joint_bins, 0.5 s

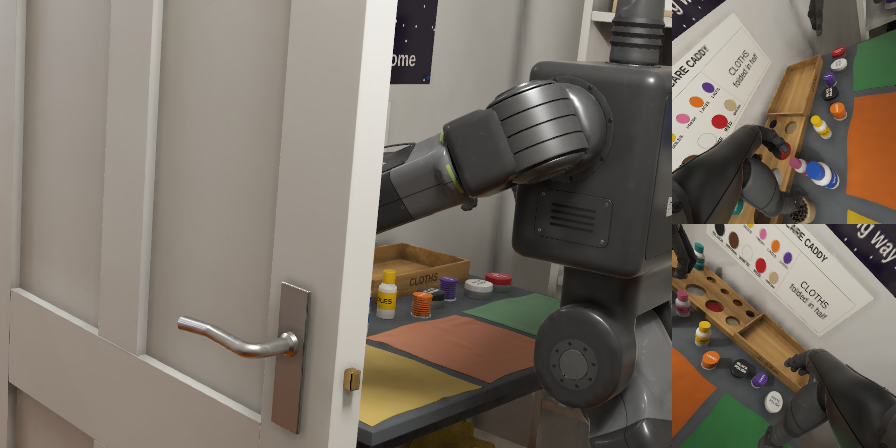R joints 28 101 -39 125 67 -44 42, 372 -410 189, 0 0 -100, 100 0 0, 96, tips 15 -12 123, 21 106 124, 4 106 125, -13 107 122, -28 104 102. L joints 60 12 -63 94 49 -74 17, 468 -84 149, 0 0 -100, -62 79 0, 56, tips 15 -11 124, 23 -83 125, 7 -82 125, -10 -40 66, -21 -40 59. Torso joints 350. Base. Camera -520 1343 537, 57 -80 -20, -80 -59 8

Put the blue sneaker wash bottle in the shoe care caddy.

128 128 128 128 127 128 128 255 128 128 128 128 128 128 128 128 128 128 128 128 128 128 128 108 129 111 121 114 155 121 149 128 128 128 128 128 128 128 128 128 128 128 128 128 128 128 129 128 128 128
